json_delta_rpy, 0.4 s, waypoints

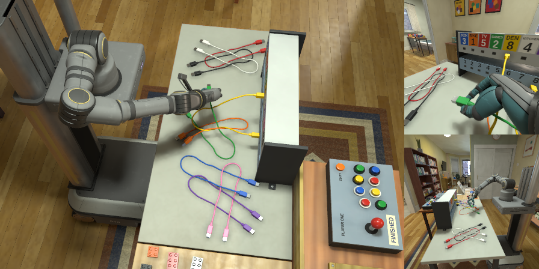R 425 35 117, -13 66 -74, 98 19 0, 6, tips 12 23 104, 14 46 105, 6 37 53. Base. Camera 495 -831 1262, -6 51 -86, 99 12 0

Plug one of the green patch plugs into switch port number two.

{"arm": {"position": {"x": 32.5, "y": 32.8, "z": 31.0}, "rotation": {"roll": 3.3, "pitch": 0.7, "yaw": -32.6}, "grip": 0.00, "thumb": {"thumb_x": 1.7, "thumb_y": 11.6, "thumb_z": -2.9}, "index": {"index_x": 1.6, "index_y": -11.2, "index_z": -4.3}, "middle": {"middle_x": 0.0, "middle_y": 0.0, "middle_z": -0.1}}}
